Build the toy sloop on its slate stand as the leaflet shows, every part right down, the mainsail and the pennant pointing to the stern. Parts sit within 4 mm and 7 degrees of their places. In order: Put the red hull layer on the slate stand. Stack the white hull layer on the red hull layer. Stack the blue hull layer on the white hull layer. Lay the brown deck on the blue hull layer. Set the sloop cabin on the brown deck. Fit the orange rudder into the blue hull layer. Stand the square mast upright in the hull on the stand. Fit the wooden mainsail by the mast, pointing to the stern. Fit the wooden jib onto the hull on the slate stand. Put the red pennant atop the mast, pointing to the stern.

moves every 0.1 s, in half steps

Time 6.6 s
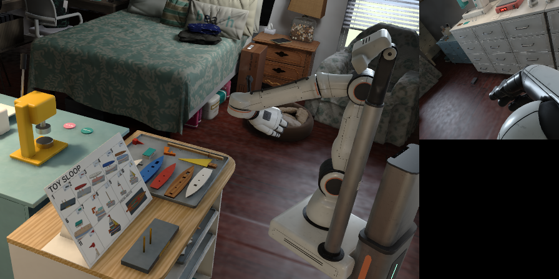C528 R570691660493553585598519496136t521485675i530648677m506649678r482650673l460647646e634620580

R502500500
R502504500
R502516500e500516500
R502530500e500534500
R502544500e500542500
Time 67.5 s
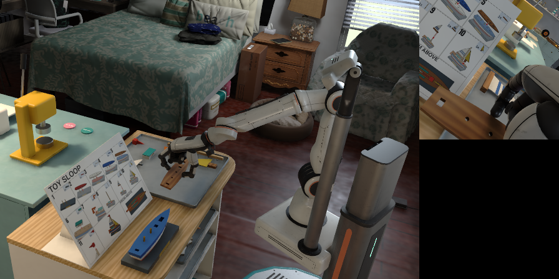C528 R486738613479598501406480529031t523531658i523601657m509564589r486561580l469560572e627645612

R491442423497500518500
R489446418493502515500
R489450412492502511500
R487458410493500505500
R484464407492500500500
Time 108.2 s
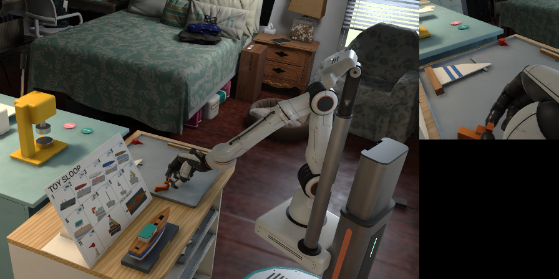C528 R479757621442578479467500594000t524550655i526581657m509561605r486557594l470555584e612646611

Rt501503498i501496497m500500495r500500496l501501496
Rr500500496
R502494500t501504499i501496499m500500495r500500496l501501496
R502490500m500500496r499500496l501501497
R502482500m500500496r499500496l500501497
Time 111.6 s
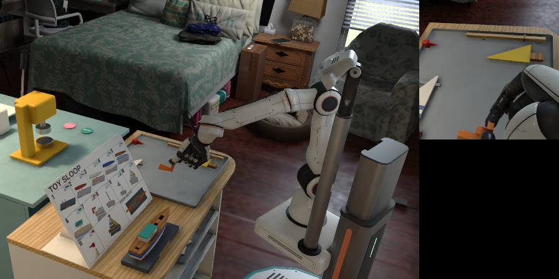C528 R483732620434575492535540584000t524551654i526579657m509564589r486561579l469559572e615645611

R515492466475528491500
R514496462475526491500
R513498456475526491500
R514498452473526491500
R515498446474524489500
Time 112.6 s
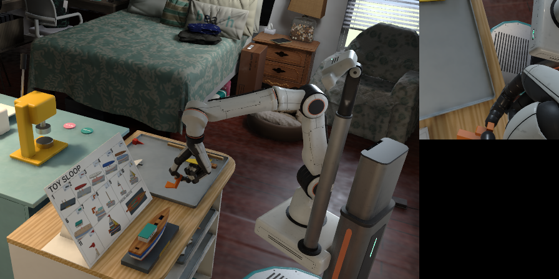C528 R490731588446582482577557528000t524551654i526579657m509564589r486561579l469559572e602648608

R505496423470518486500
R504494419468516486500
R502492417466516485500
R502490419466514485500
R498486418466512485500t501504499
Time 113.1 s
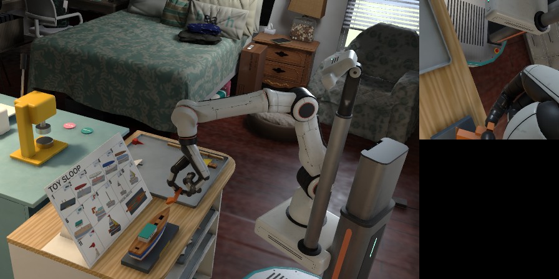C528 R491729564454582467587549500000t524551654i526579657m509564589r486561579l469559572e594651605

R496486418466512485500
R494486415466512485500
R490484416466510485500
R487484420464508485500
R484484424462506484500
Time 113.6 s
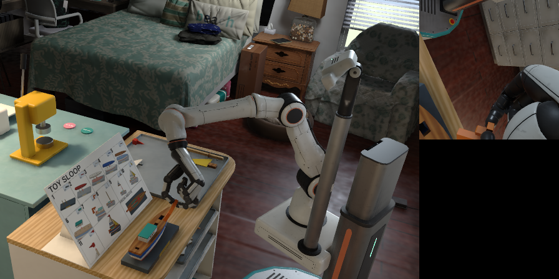C528 R489725540462576447593531478000t525551654i526579657m509564589r486561579l469559572e584655602

R480486427462506486500
R475488428464506487500
R468496435464504485500
R459504439462504484500
R442526452464502487500
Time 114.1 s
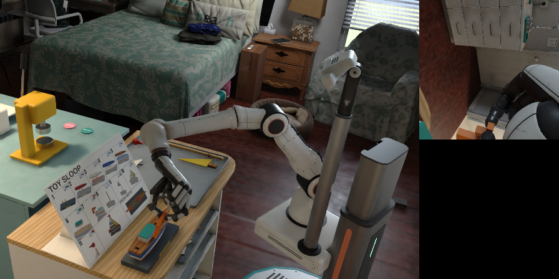C528 R481723520471562427595507468000t525551654i526579657m509564589r486561579l469559572e569665599

R430546462465502489500
R426560471469502490500
R431562476473502493500
R450558486480502496500
R476550495
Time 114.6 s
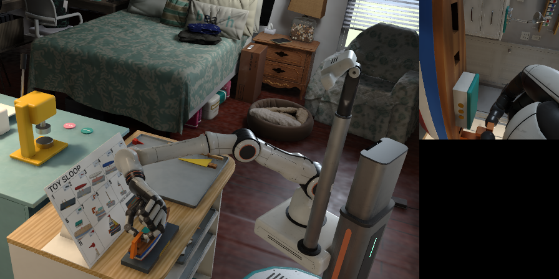C528 R464737513476547415595491469000t525551654i526579657m509564589r486561579l469559572e548691597

R494530499496502501500
hold
R502502502
hold
hold
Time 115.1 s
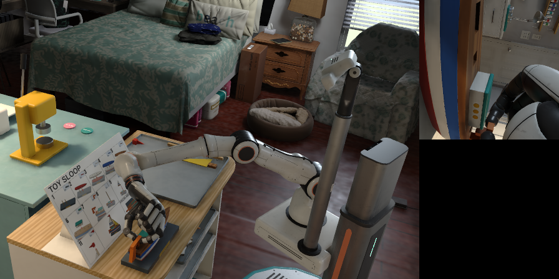C528 R464740513476546415594491468000t525551654i526579657m509564589r486561579l469559572e547693597

R502502500500500502500
R502504500497500504500
R502508500497500506500
R502508502497500506500
R504510503
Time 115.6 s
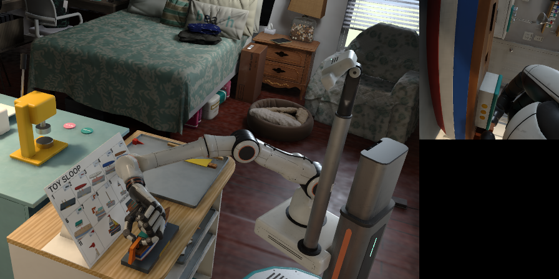C528 R464742513474543414595494468000t525551654i526579657m509564589r486561579l469559572e548693597

R504510501
R502506500
hold
hold
R502500500
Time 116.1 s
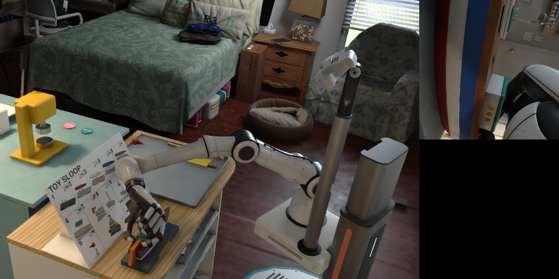C528 R464744513474543414595494468000t525551654i526579657m509564589r486561579l469559572e547693597

R502504498502500498500
hold
hold
hold
Rt500502500i500498499
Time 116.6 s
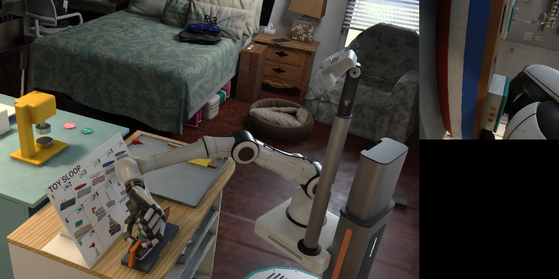C528 R464744512474544414595493468000t525551654i526579657m509564589r486561579l469559572e547694597

Rt500501500i500499500
Rt500499500i500501500
Rt500498500i500502500
Rt500497499i500502499
Rt500497499i500503499
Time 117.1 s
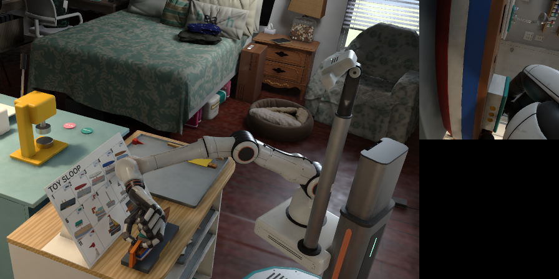C528 R464744512474544414595493468003t524548655i526582657m509564589r486561579l469559572e547693597

Rt500495500i499507500m500499506r500498505l501498505
Rt500497500m500499508l500498505
Ri499504500m500499508r500497509l501497508
Rm500500509r500499506l500499505
R502490500m500500508r500500505l500500504
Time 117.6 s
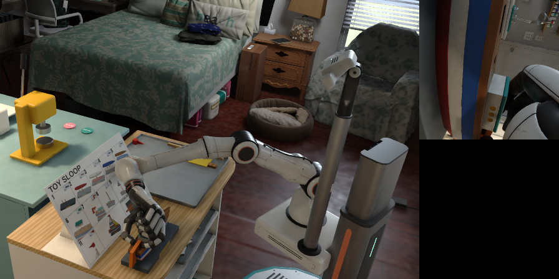C528 R464744512474544414595493468010t524544654i525589657m509562601r486558589l469556580e547693597

R502474500m500499505r500500503l501500502
R509468496m500500503r500500503l501500502
R519476487l501500502
R526488481r500499502l500500502
R526498483
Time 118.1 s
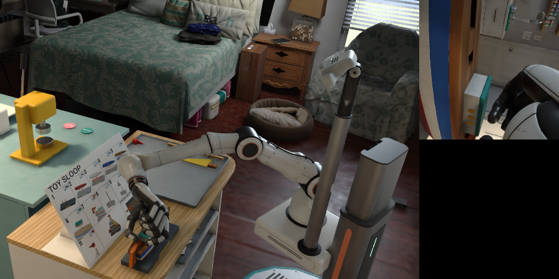C528 R466739510474544414595493468010t524544654i525589657m509562605r486558592l470556583e550689596

R519508487r500499501l501499501
R509514496l501499501
R502512500
R502508502
R502504500
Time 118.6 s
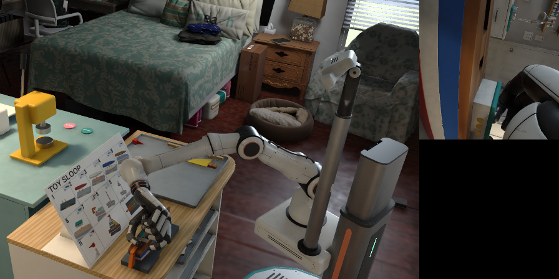C528 R468742508474544414595493468010t524544654i525589657m509562605r486557593l470555585e551688595

Rt500501501
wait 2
Rt502500501
R502496500
R502480500
R502462500
R502452502
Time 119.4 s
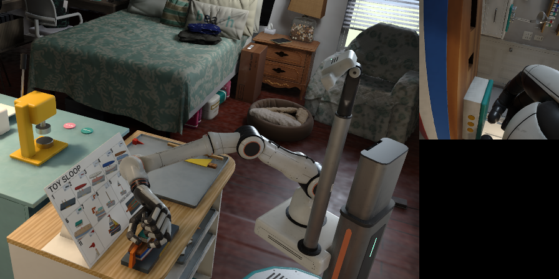C528 R468739508474544414595493468009t525545655i525589657m509562605r486557594l470555585e551687595

R502456502t499500499
R502476500
R502490500
hold
hold
Rt500499502i500502503m499500502
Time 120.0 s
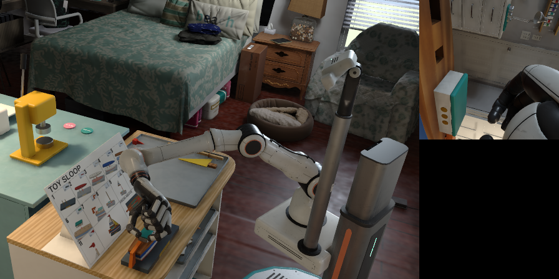C528 R468733508474544414595493468009t524545654i525589657m509562605r486557594l470555585e552686596

Rt500490511i498514514m499501517
Rt500471521i499534521m498513544
Rt501453520i504548516m498553565
Rt499457510i509541505m498581552
Rt497469499i505521499m501570525
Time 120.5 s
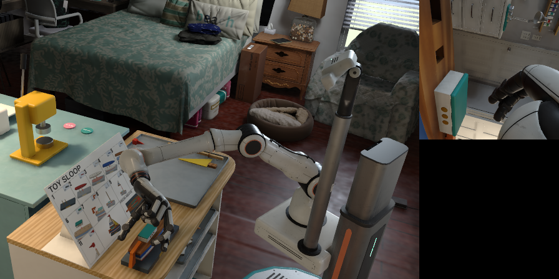C528 R468733508474544414595493468106t524499678i528641679m506611675r486557594l470555585e552686596

Ri506508498m502537503
Rm503512499
hold
Rt500499500
hold
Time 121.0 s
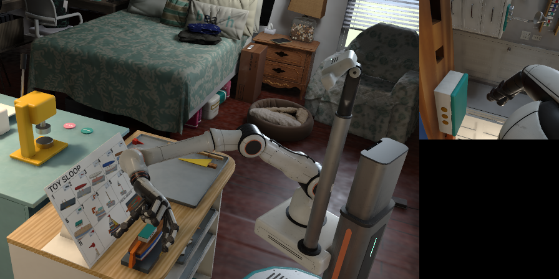C528 R468733508474544414595493468136t521484675i533644679m509649678r486557594l470555585e552686596

hold
R506494522503500505500t500510501i500498499m500494500
R512490545508500510500t500514501i500492499m500488500
R517482569515498517500t500514501i500491499m500488500
R520482583520496520500i500490500m500488500
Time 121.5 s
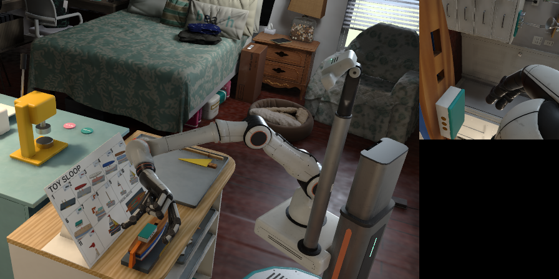C528 R470731520470548417595505469117t521498677i533635678m509637678r486557594l470555585e557678599

R520480596522496521500i500488500m500488500
R520482598524496521500i500487500m500488500
R521482600526494521500t500501498i500489500m500488500
R521484600527492520500t500508499i500488500m500488500
R521486600525490519500t500512500i500488500m500488500
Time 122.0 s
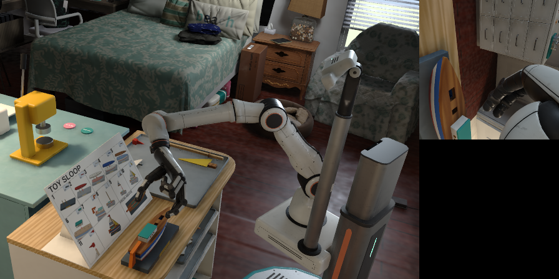C528 R475727548462557427592532477089t522506676i533615678m509617678r486557594l470555585e570664607

R521490600527490518500t500512500i500488500m500488500
R522490598528488516500t500512500i500488500m500488500
R520492598528488516500t500511500i500488500m500488500
R519494602528488516500t500511500i500488500m500488500
R521494602528486514500t500511500i500488500m500488500
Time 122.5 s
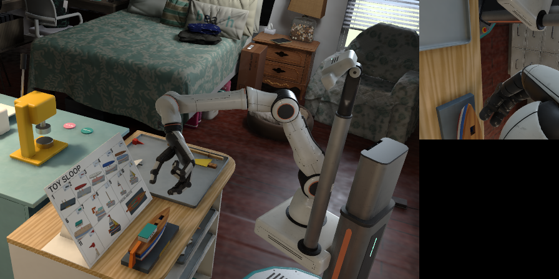C528 R479726575459565437586550496052t522524677i533596678m509598678r486557594l470555585e581656612

R520496604528484512500t500511500i500488500m500488500
R521500602529484510500t500511500i500495500m500494500
R519502602527484509500t500511500i500495500m500495500
R519502602527484507500t500511500m500496500
R519504600527482505500t500511500m500497500
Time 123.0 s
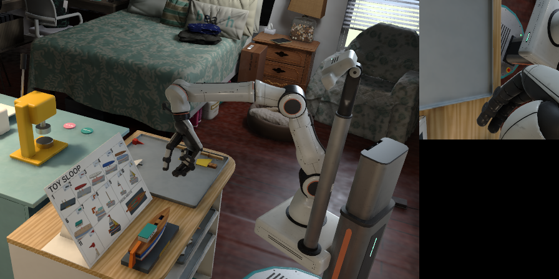C528 R484727604461575447579557522024t522541677i533586678m509586678r486557594l470555585e588653616

R519506600529482506500t500502499i500498499m500497499l500500499
R517508599527482505500t500501500i501500500m499500500l500501500
R517508601528482503500i500501500
R517512601528480501500t500505500i500499500m500499500r500500499l500500499
R518512597527480499500t500502500i500501500m501500500r500500501l500499500
